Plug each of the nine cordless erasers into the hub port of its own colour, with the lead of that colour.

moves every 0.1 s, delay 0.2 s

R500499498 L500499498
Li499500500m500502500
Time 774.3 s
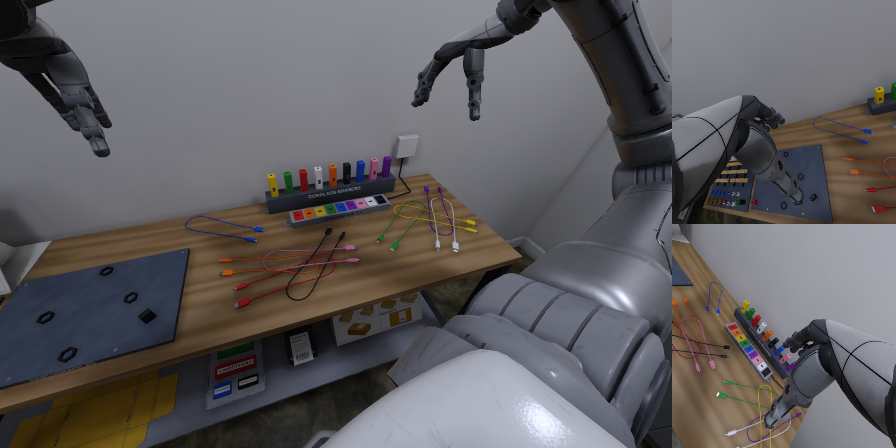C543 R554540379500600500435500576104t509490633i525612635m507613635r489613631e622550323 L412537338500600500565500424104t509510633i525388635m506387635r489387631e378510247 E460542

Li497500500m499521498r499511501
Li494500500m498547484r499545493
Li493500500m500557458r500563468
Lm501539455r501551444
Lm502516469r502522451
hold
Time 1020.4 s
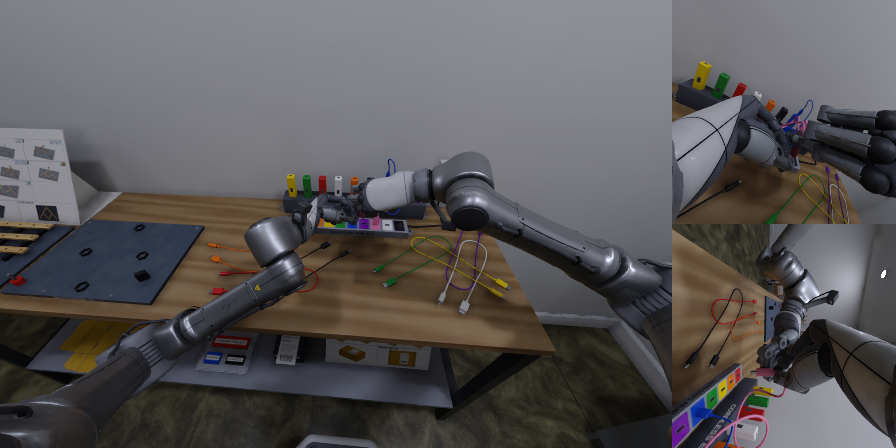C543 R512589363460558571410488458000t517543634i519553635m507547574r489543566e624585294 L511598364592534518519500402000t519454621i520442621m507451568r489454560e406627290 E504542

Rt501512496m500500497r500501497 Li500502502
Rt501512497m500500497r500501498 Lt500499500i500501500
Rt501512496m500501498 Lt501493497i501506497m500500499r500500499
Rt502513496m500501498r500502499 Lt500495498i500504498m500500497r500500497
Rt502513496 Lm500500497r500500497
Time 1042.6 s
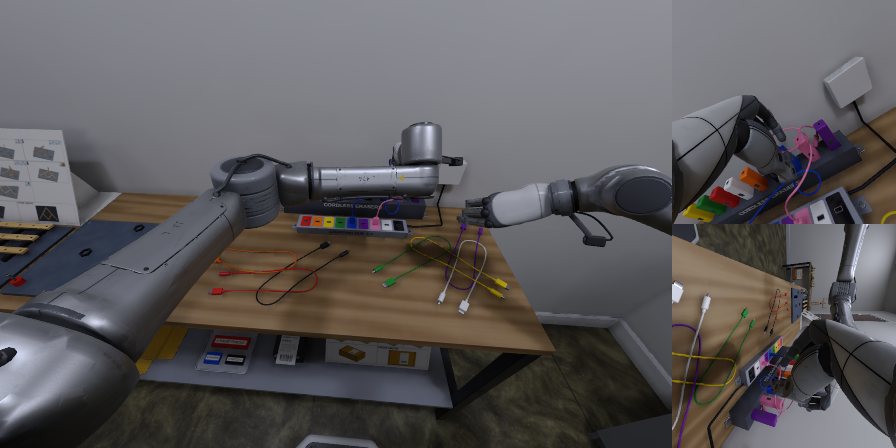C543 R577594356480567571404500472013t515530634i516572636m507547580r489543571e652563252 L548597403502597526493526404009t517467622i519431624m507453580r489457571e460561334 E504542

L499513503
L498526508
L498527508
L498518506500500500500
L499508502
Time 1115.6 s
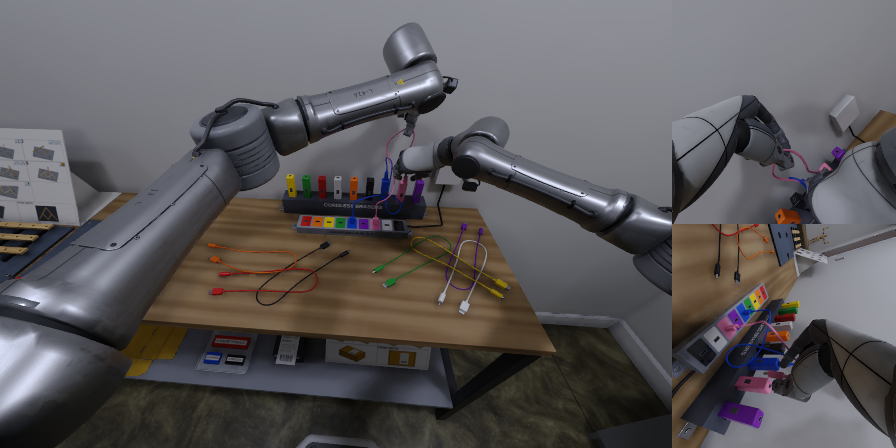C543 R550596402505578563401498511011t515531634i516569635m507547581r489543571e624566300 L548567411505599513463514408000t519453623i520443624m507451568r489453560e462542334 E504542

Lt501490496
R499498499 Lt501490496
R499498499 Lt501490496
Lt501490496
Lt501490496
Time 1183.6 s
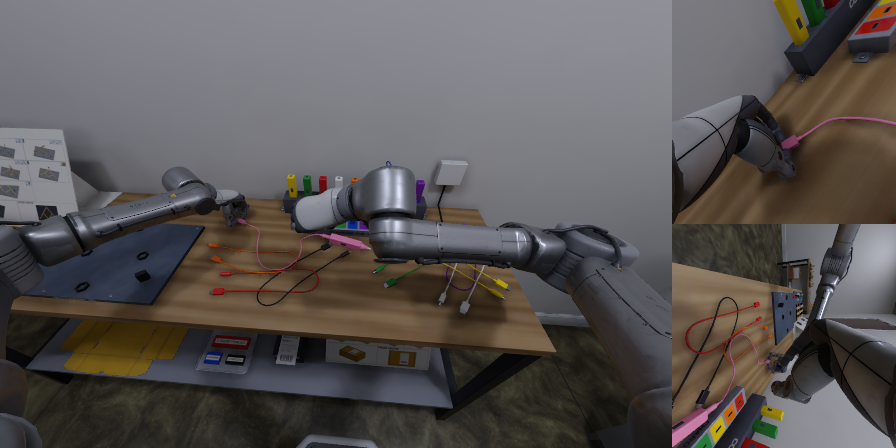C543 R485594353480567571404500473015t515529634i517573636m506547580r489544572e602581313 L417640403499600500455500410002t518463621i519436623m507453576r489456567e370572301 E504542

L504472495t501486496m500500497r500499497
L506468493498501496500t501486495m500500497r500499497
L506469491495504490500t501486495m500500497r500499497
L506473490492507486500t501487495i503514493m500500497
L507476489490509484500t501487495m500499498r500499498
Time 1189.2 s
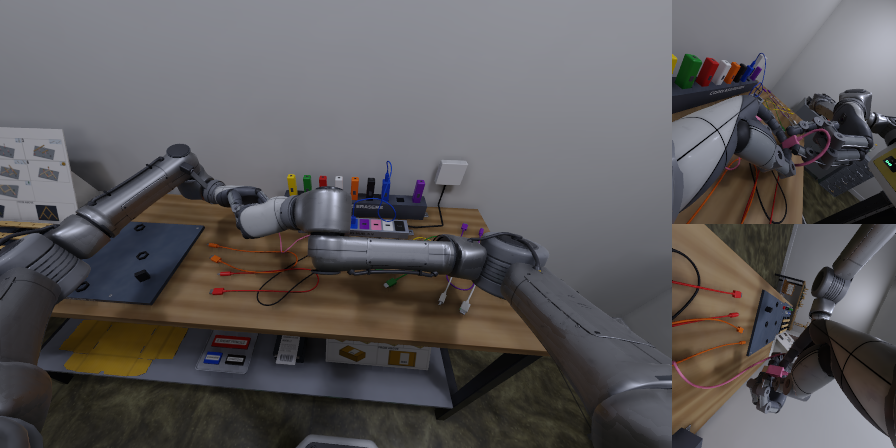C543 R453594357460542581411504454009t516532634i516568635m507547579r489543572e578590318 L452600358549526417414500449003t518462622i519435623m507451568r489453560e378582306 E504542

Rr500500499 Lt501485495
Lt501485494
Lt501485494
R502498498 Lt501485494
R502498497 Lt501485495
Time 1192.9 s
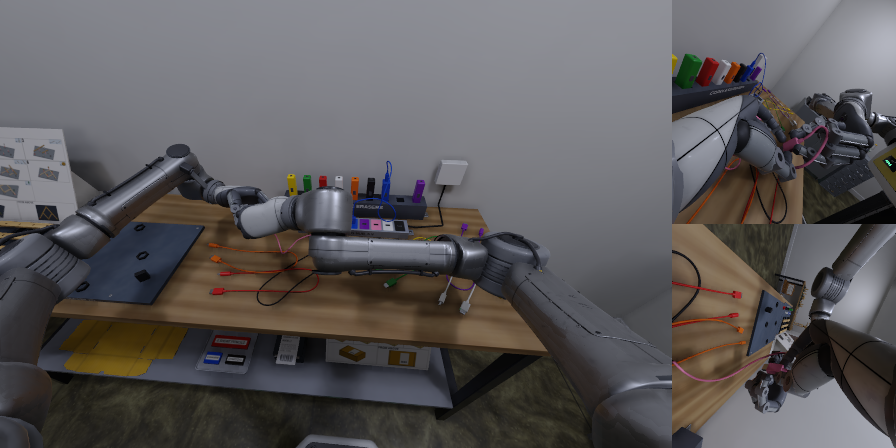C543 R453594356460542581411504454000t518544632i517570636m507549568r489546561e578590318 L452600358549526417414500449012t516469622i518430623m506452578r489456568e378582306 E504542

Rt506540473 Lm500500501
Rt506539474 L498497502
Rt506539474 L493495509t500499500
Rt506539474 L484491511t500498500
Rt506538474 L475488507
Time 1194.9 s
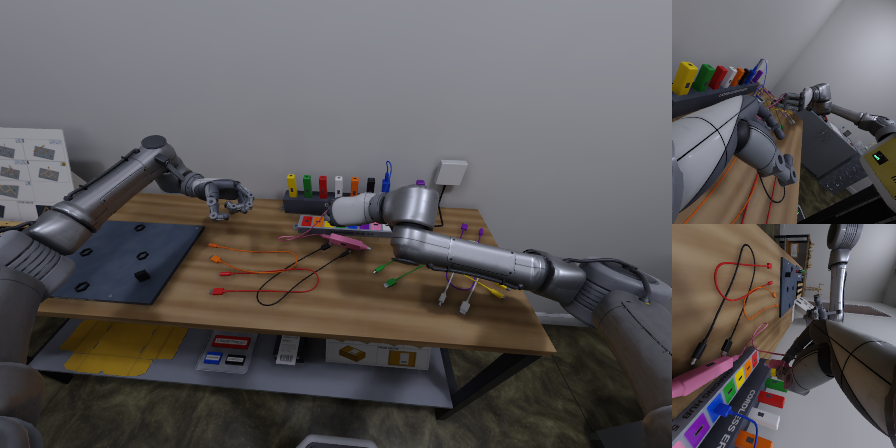C543 R507607374487559580401497486000t519551629i515576636m507549568r489547560e616590300 L440595359549526417414500449015t516471622i518427623m507453580r489457571e375578304 E504542

R543520526494510500500t504535476
R536520524495509500500t504534476
R528519521496508500500t504534476
R519516516497506500500t504534476
R511513512498504500500t504534476
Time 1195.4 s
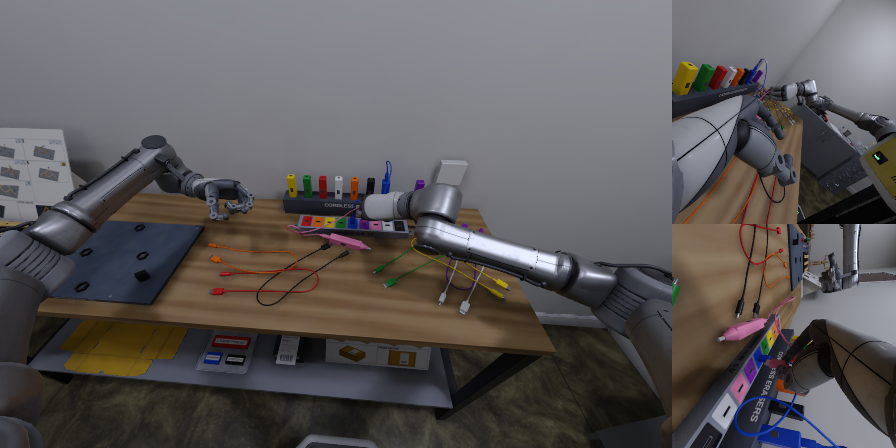C543 R527617387498566575400496501000t519551629i515576636m507549568r489547560e621588296 L440595359549526417414500449015t516471622i518427623m507453580r489457571e375578304 E504542

R505509507t504534476
Rt504534476
Rt504534476
Rt504534476
Rt504534476
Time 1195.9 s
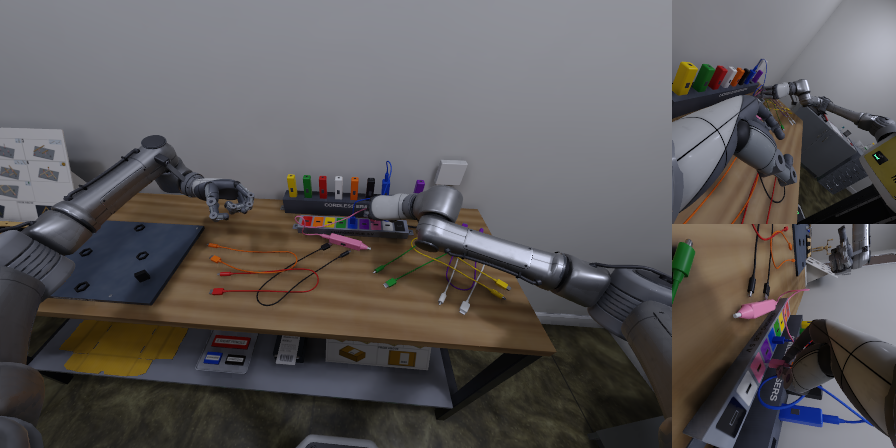C543 R532622392502568573400496506000t519551629i515576636m507549568r489547560e620589296 L440596359549526417414500449015t516471622i518427623m507453580r489457571e375578304 E504542

Rt504534476
Rt504534476
Rt504534476
R503499500501495500500t504534476
R506499501502489499500t504534476
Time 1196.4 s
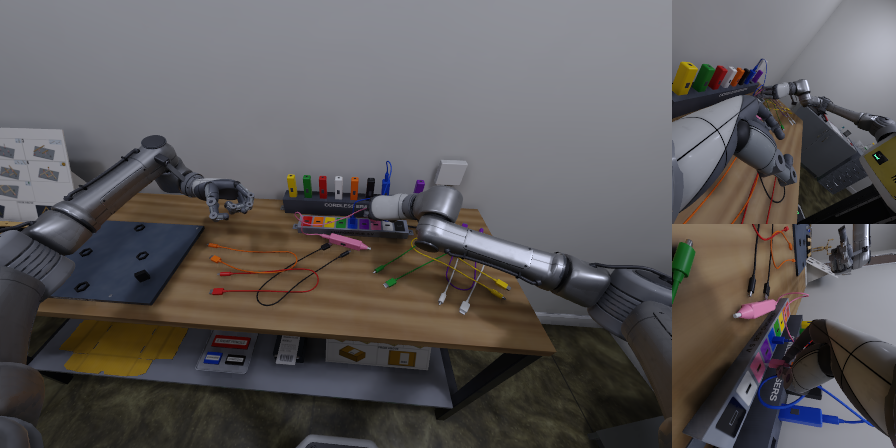C543 R532622392502568573400496506000t519551629i515576636m507549568r489547560e620589296 L440596359549526417414500449015t516471622i518427623m507453580r489457571e375578304 E504542

R509499501502486500500t504534476
R509500501502486500500t504534476
R507501501502490500500t504534476
R504502500t504534476
R501503499t504534476
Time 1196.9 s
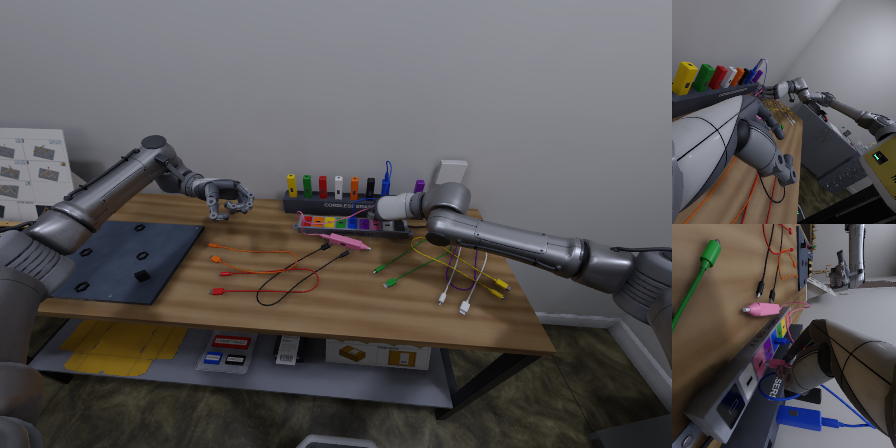C543 R534623393488565575401497486000t519551629i515576636m507549568r489547560e625575298 L440595359549526417414500449015t516471622i518427623m507453580r489457571e375578304 E504542

Rt504534476
Rt504534476
R500499498t504534476
Rt504534476
Rt504534476
Rt504534476
R500499498t504534476
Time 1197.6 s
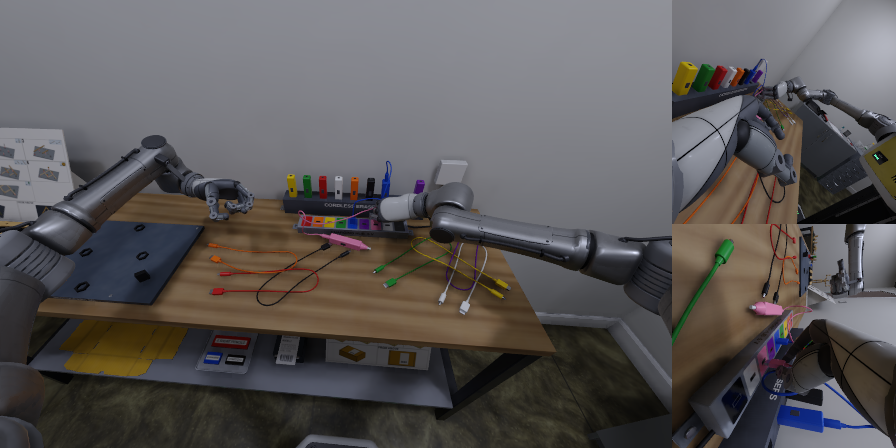C543 R534624393487565575401497485000t519551629i515576636m507549568r489547560e625574298 L440595359549526417414500449015t516471622i518427623m507453580r489457571e375578304 E504542

Rt504534476
Rt504534476
Rt504534476
Rt504534476
Rt504534476
R500500498t504534476
Rt504534476
R500501498t504534476
R500502499t504534476
R500503499t504534476
R500503499t504534476
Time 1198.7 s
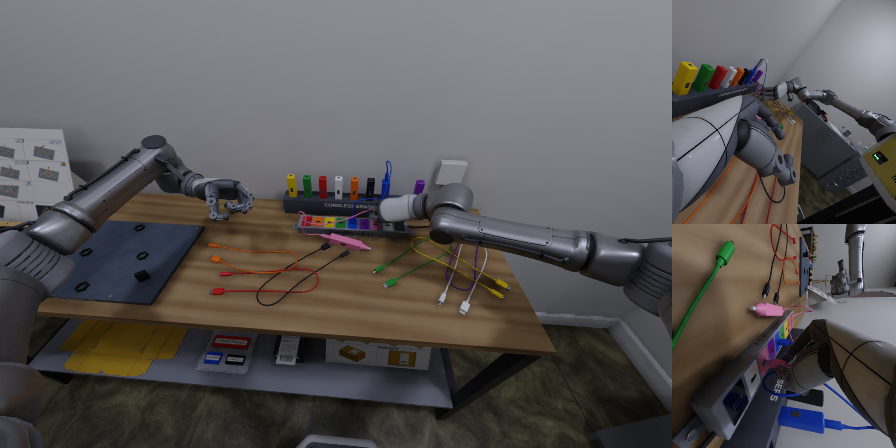C543 R534624393487565575401497485000t519551629i515576636m507549568r489547560e625575298 L440595359549526417414500449015t516471622i518427623m507453580r489457571e375578304 E504542

R500504498t504534476
R500505498t504534476
R500505499t504534476
R500505499t504534476
Rt504534476
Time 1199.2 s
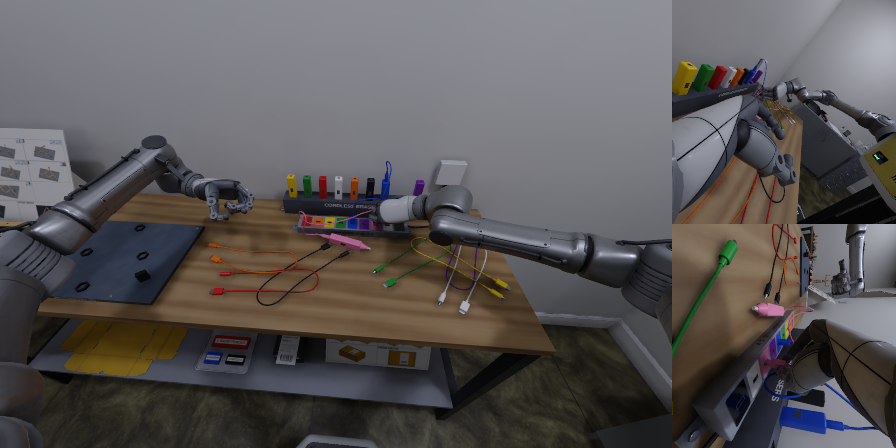C543 R534625393487565575401497485000t519551629i515576636m507549568r489547560e625576298 L440595359549526417414500449015t516471622i518427623m507453580r489457571e375579304 E504542

Rt504534476
R500503499t504534476
R500498499t504534476
R500495499500500500500t504534476
Rt504534476
Rt504534476
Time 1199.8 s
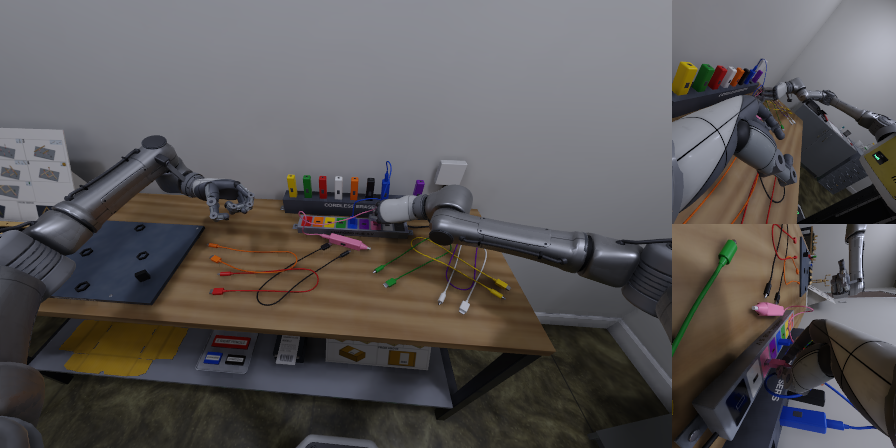C543 R534624393487565575401497485000t519551629i515576636m507549568r489547560e625575298 L440596359549526417414500449015t516471622i518427623m507453580r489457571e375578304 E504542

R500498498t504534476
Rt504534476
Rt504534476
Rt504534476
Rt504534476
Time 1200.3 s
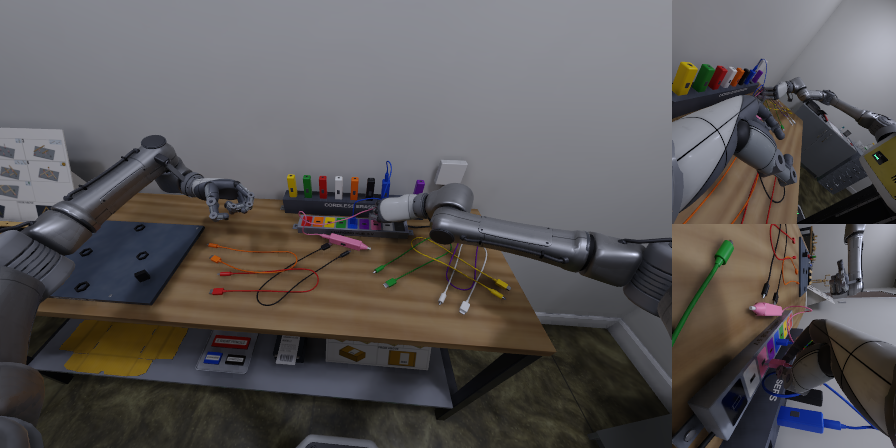C543 R534624393487565575401497485000t519551629i515576636m507549568r489547560e625575298 L440595359549526417414500449015t516471622i518427623m507453580r489457571e375578304 E504542

R501500498t504534476
Rt504534476
R501501499t504534476
R501501499t504534476
R500502499t504534476
R500503498t504534476
R500504499t504534476
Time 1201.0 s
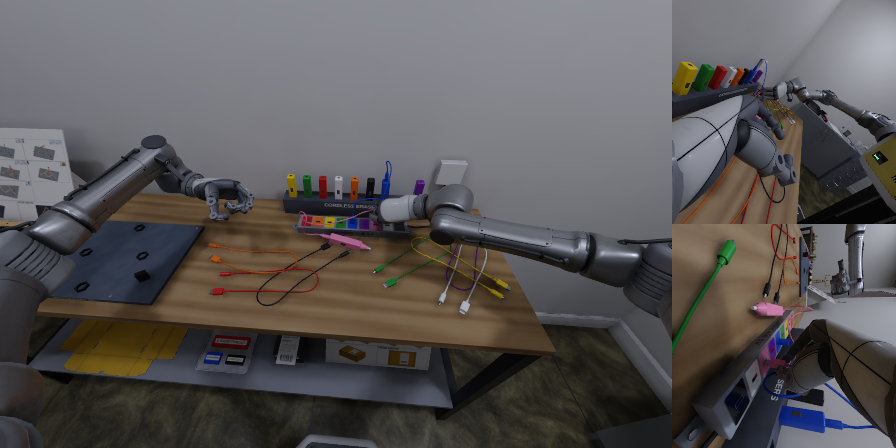C543 R534625393487565575401497485000t519552629i515576636m507549568r489547560e625575298 L440595359549526417414500449015t516471622i518427623m507453580r489457571e375578304 E504542

R500505499t504534476
Rt504534476
Rt504534476
Rt504534476
Rt504534476
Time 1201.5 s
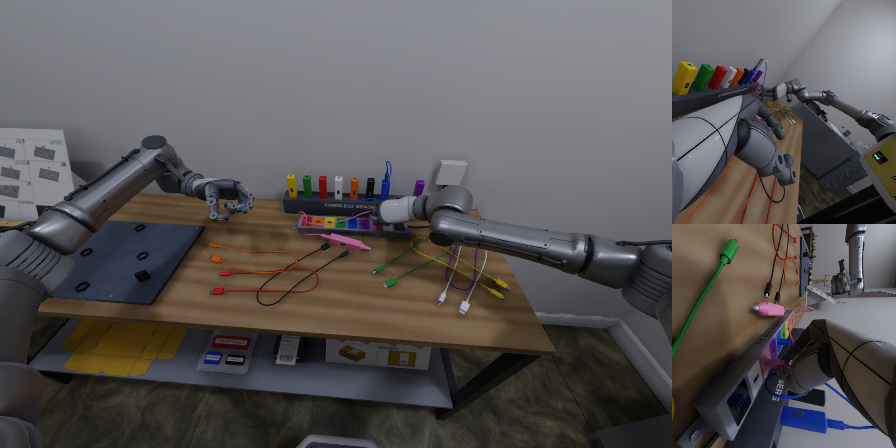C543 R534625393487565575401496485000t519552629i515576636m507549568r489547560e625576298 L440596359549526417414500449015t516471622i518427623m507453580r489457571e375578304 E504542

R500504498500499500500t504534476
R500504498500497500500t504534476
R500504499499496499500t504534476
R500504500499495499500t504534476
R501504500499495499500t504534476e496480509
R501504499500495500500t504534476e496485507
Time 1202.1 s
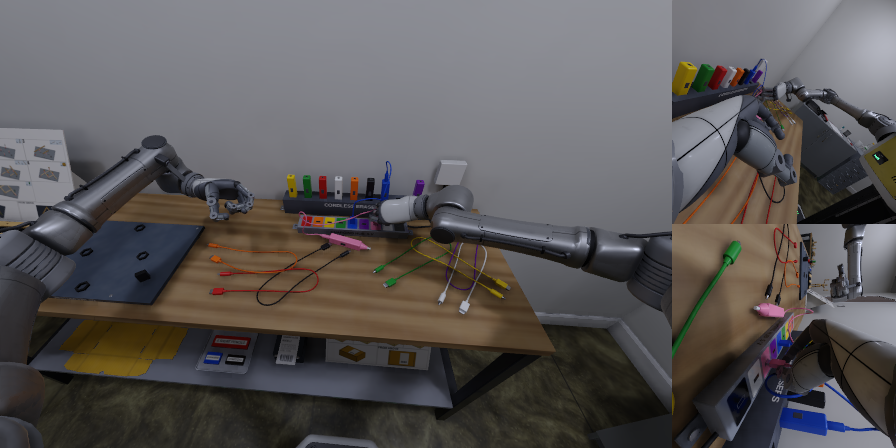C543 R534625393483565574402497480000t519551629i515576636m507549568r489547560e625570300 L440595359549526417414500449015t516471622i518427623m507453580r489457571e375579304 E504542

R501504498500496500500t504534477e495486508
Rt504534477e496493505
R500503498499499499500t504533477
Rt504533477
Rt504533477
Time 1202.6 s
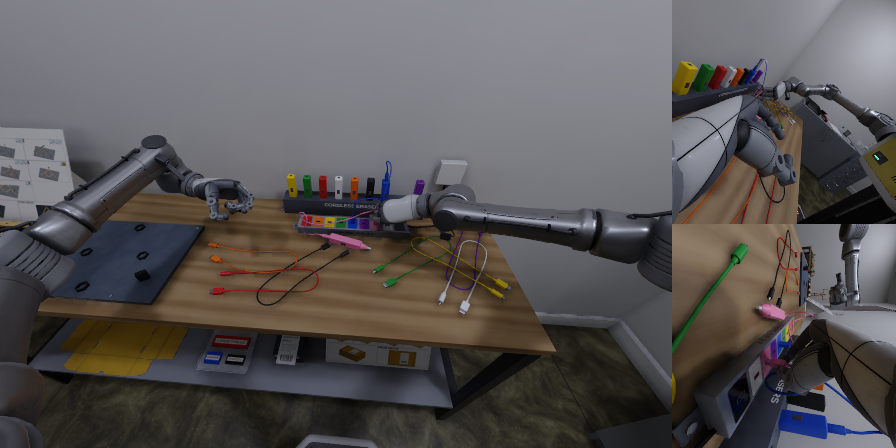C543 R534625394479564574403496475000t519552629i515577636m507549568r489547560e624564302 L440596359549526417414500449015t516471622i518427623m507453580r489457571e375579304 E504542

Rt504533477
R500504498t504533477
R500505498t504533477
R500506498t504533477
Rt504533477
R500507497t504533477
R500508497t504533477
R501509497t504533477
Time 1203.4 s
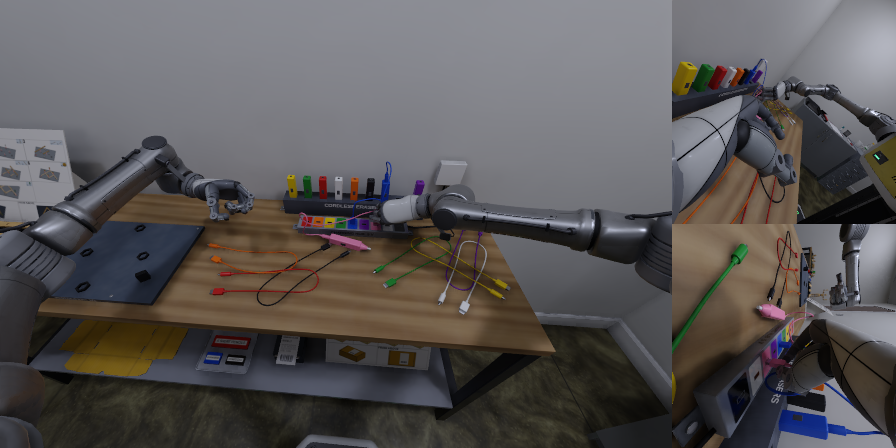C543 R534626394478564574403496475000t519552629i515577636m507549568r489547560e624565302 L440596359549526417414500449015t516471622i518427623m507453580r489457571e375579304 E504542

Rt504533477
Rt504533477
R500508498t504533477
Rt504533477
Rt504533477
Rt504533477
Rt504533477
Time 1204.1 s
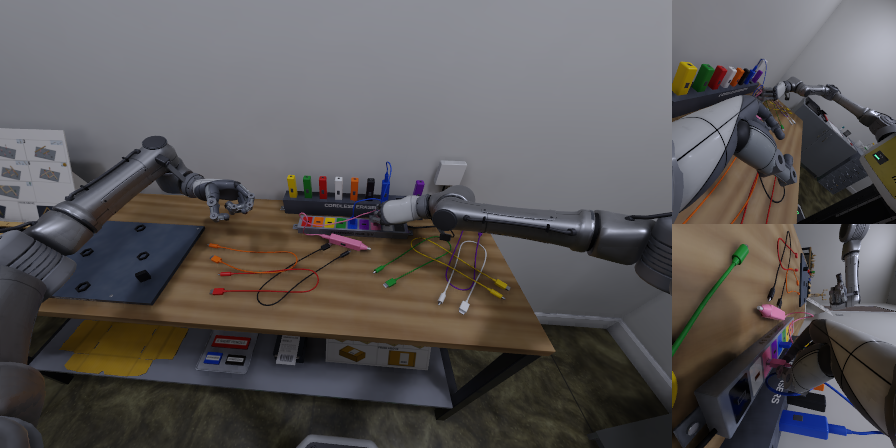C543 R534626394478564574403496475000t519552629i515577636m507549568r489547560e624565302 L440596359549526417414500449015t516471622i518427623m507453580r489457571e375579305 E504542

R500509498t504533477
R501510498t504533477
R501511497t504533477
R501512497t504533477
R501513497t504533477
R501513498t504533477
Rt504532478
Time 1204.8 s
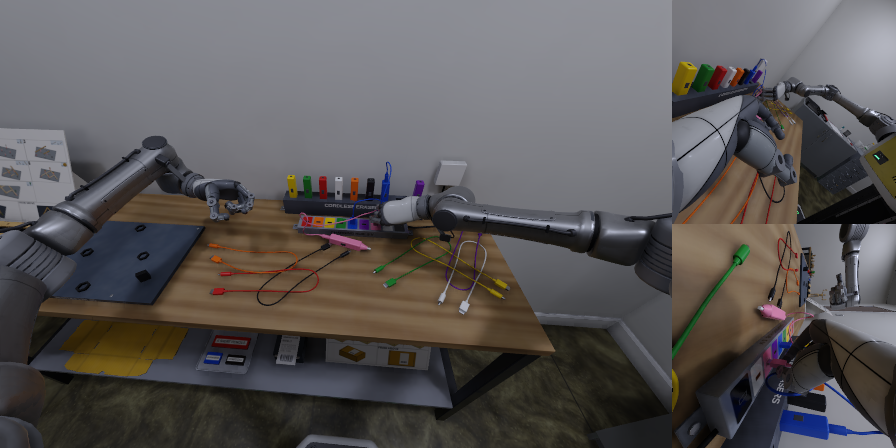C543 R535627394478564574403496475000t519553628i515577636m507549568r489547560e624566302 L440596359549526417414500449015t516471622i518427623m507453580r489457571e375579305 E504542

Rt504530479
Rt504530479
Rt504530479
Rt504530479
Rt504530479
Rt504530479 L505499502501499501500
Rt504530479 L516500508504497502500
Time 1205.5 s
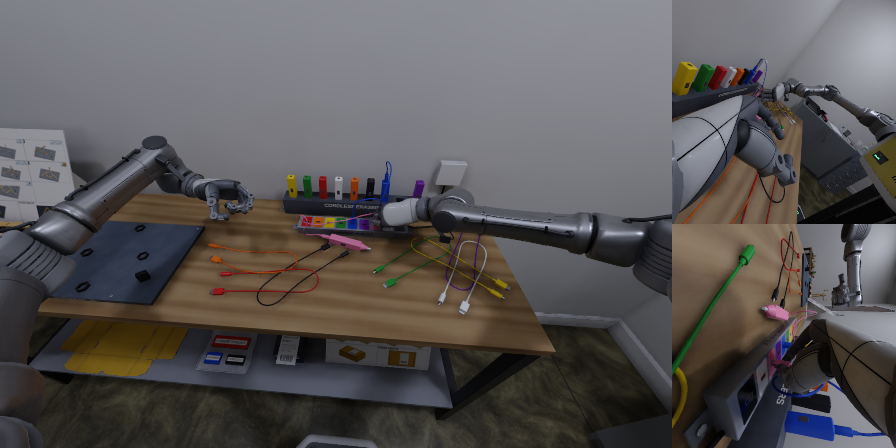C543 R535628393478564573403496475000t520555628i515579636m507549568r489547560e624566302 L440596359549526417414500449015t516471622i518427623m507453580r489457571e375579304 E504542

Rt504530479 L528501515507495503500
Rt504530479 L540502520511493505500e512497514
Rt504530479 L546503523513491507500
Rt504530479 L546503522515489508500
Rt504530479i514437465 L543504521515489509500
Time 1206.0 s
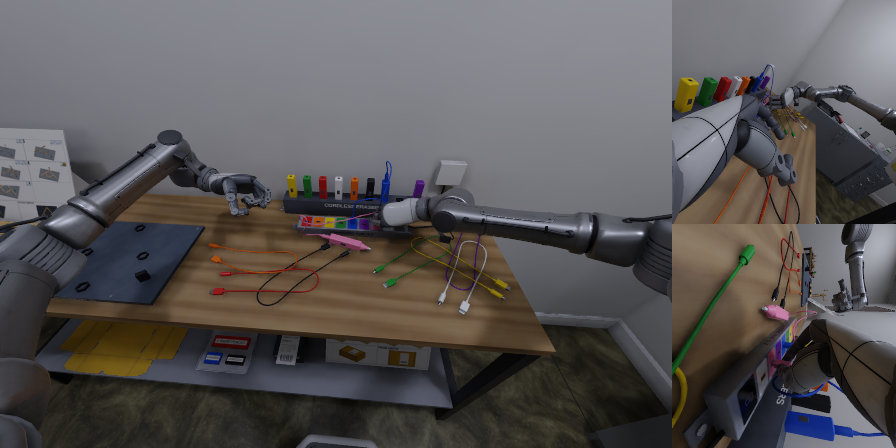C543 R535628393478564573403496475000t520555628i515579636m507549568r489547560e624566302 L457597369555543428420501440015t516471622i518427623m507453580r489457571e379577309 E504542

Rt504530479 L539504518516489510500
Rt504530479 L536505517515488510500
Rt504530479 L533505515515488510500e502487506
Rt504530479 L531506513514488511500e502486506
Rt504530479 L528506512514489511500e503486506
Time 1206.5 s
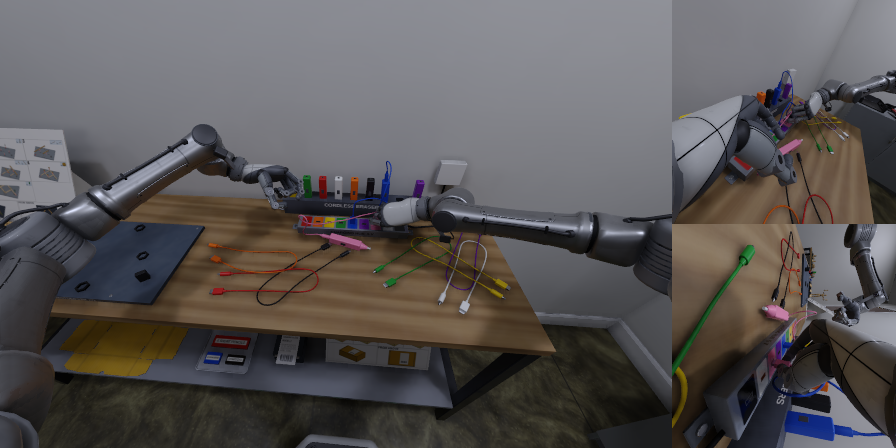C543 R535628393478564573403496475000t520555628i515579636m507549568r489547560e624566302 L474601379556565450430505428015t516471622i518427623m507453580r489457571e381573312 E504542

Rt504530479 L526507511514489512500
Rt504530479 L525507510514489512500
Rt504530479 L524507508513489512500
Rt504530479 L522508507512489512500
Rt504530479 L521510507512489513500
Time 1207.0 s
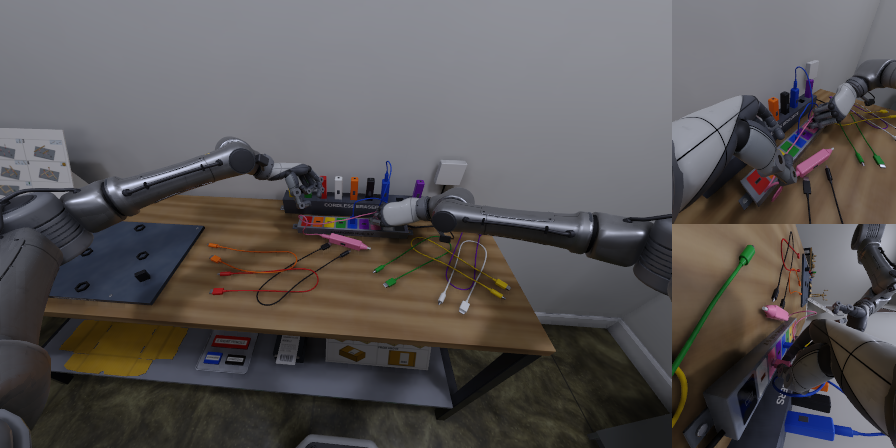C543 R534628393478564573403496475000t520555628i515579636m507549568r489547560e624566302 L488605386546586479444510417015t516471622i518427623m507453580r489457571e384566316 E504542

Rt504530479 L520511506512489514500
Rt504530479 L519511505511489514500
Rt504530479 L517512505511489514500
Rt504530479 L515514505510489514500
Rt504530479 L514516504510489515500
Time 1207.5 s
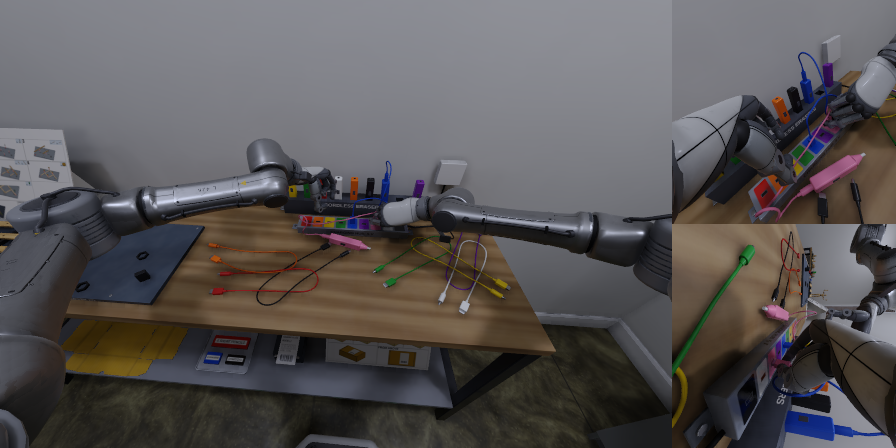C543 R534628393478564573403496475000t520555628i515579636m507549568r489547560e624566302 L496612391525597503458514411015t516471622i518427623m507453580r489457571e393571321 E504542

Rt504530479 L512517502509490514500
Rt504530479 L508518501506492511500
Rt504529479 L504516500504495507500
Rt504529479 L501509500
Rt504529480 L499502500501499501500
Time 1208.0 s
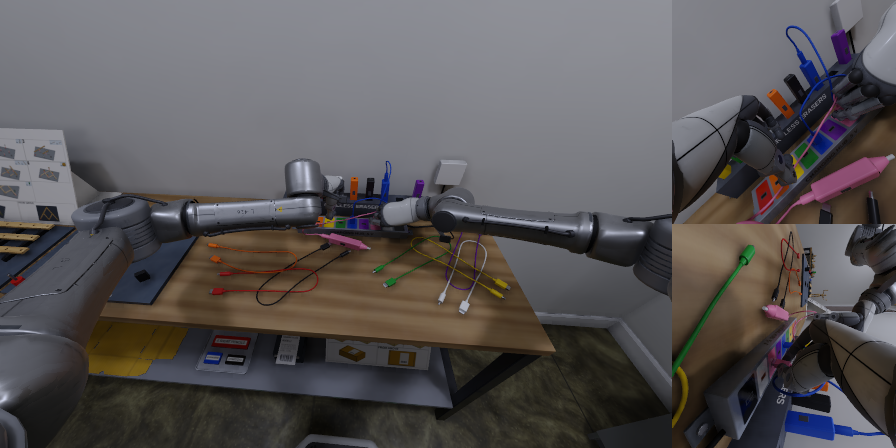C543 R534628393478564573403496475000t520555627i515579636m507549568r489547560e624566302 L499620392506599516467517407015t516471622i518427623m507453580r489457571e405577326 E504542

Rt504529480
Rt504529480 L500500499
Rt504529480 L501504499
Rt504529480 L502513500
Rt504529480 L503520501
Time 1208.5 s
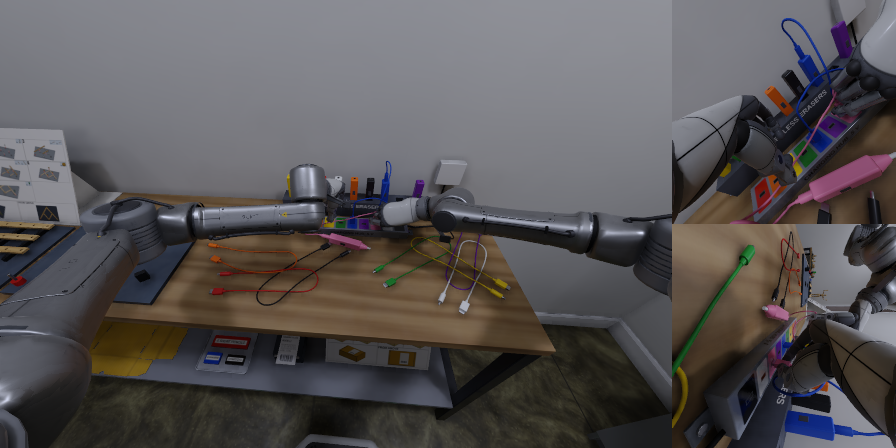C543 R534628393478564573403496475000t520555627i515579636m507549568r489547560e624566302 L500620392505598517468517407015t516471622i518427623m507453580r489457571e406578326 E504542

Rt504529479 L504524502
Rt504529479 L503523501
Rt504529480 L502518500
Rt504529480 L500512499e502504499
Rt504529480 Le501500500
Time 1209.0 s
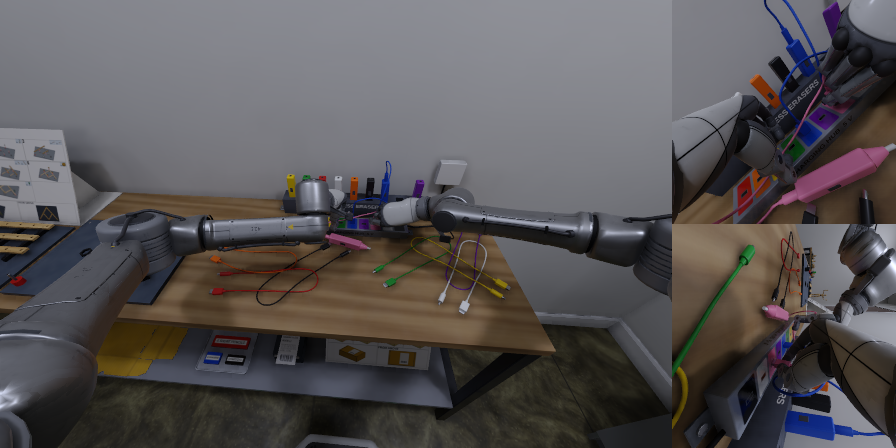C543 R534628393478564573403496475000t520555627i515579636m507549568r489547560e624566302 L501632393505599516468517407015t516471622i518427623m507453580r489457571e408585325 E504542

Rt504529480
Rt504529480
Rt504529480
Rt504529480 Lt500498500i500502500
Rt504529480 Lt501496500i501505500
Rt504529480 L500501500
Rt504529480 Lt500496501i500505500
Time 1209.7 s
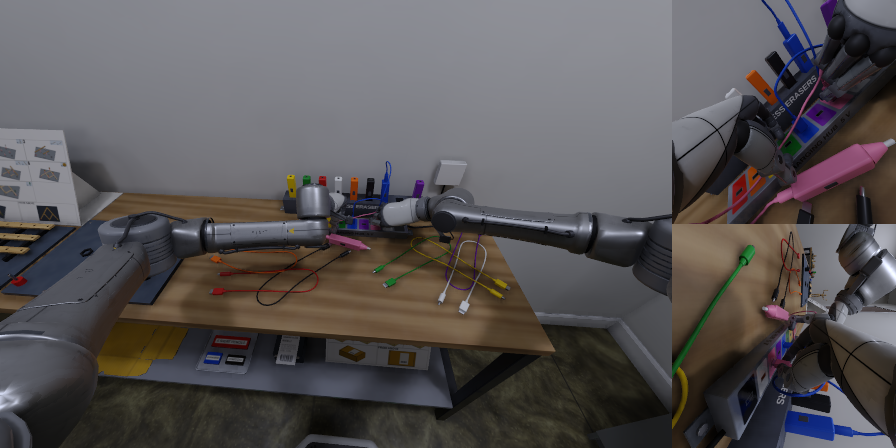C543 R534628393478564573403496475000t520555627i515579636m507549568r489547560e624566302 L501632393505598517468517407010t517468621i518430623m507453580r489457571e408585325 E504542

Rt504529480 Lt500497501i500505500
Rt504529480 Lt500497501i500505500
Rt504529480 Lt501496500i501505500
Rt504529480 Lt501495500i501505500
Rt504529480 Lt501495500i501505500
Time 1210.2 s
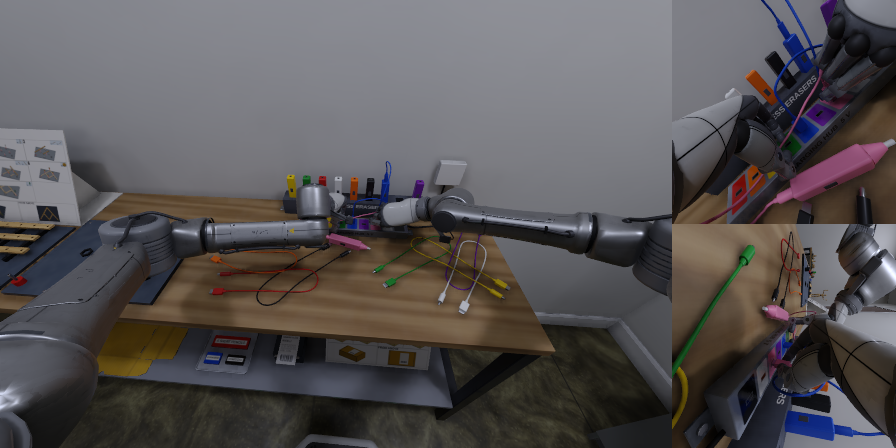C543 R534628393478564573403496475000t520555627i515579636m507549568r489547560e624566302 L501632393505598517468517407002t517463622i519437624m507453580r489457571e409585325 E504542

Rt504529480 Li500505500
Rt504529480 Lt501496500i500505500
Rt504529480 Lt500496501i500504500
Rt504529480 Lt501496500i501504499
Rt504529480 Lt501495500i501505498
